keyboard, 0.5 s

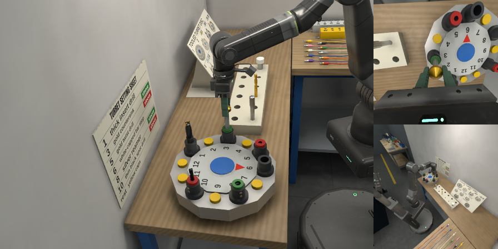R 41 694 977, -3 99 -12, -23 -13 -96, 31. Base. Camera 895, -8 60 80, 99 13 0

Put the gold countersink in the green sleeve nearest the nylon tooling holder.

> a2 f2 s9 i6 l1 x15
